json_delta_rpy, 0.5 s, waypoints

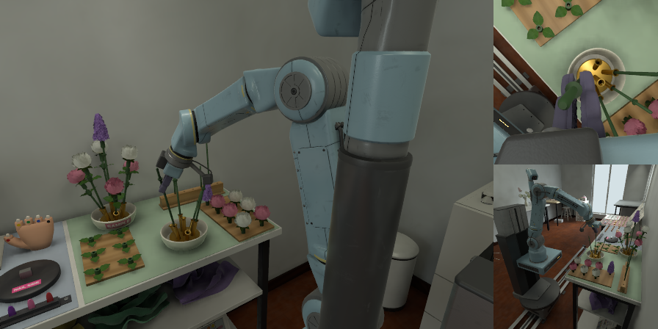R 534 145 204, 37 34 -87, 86 -48 18, 5. Base. Camera -179 392 534, 76 -55 -35, -59 -81 0

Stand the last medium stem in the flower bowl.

{"arm": {"position": {"x": 1.3, "y": -2.9, "z": -11.3}, "grip": 0.00}, "base": {"forward": 0.0, "left": 0.2, "turn_left": 0.0}}
